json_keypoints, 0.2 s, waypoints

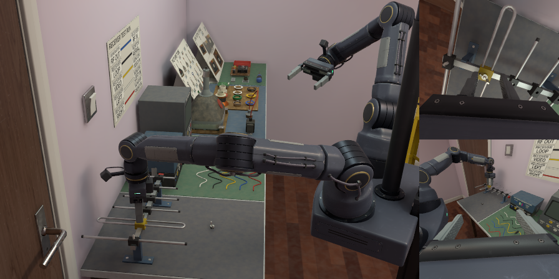R 384 -280 358, 24 93 -28, 97 -23 7, 110. L 586 460 125, 0 0 -100, 65 -76 -1, 44. Base. Camera -204 1353 958, 47 -76 -45, -85 -52 1
{"right": {"points": [355.5, -391.6, 392.0, 321.3, -265.2, 353.5, 447.5, -295.1, 362.7]}, "left": {"points": [586.7, 459.9, 244.6, 607.3, 436.0, 124.4, 565.4, 484.9, 124.8]}, "base": [0.0, 0.0, 0.000]}

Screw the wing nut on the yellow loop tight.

{"right": {"points": [355.6, -391.5, 392.1, 321.4, -265.1, 353.4, 447.6, -295.0, 362.7]}, "left": {"points": [579.4, 464.5, 240.7, 596.8, 444.4, 120.6, 561.4, 485.7, 120.9]}}
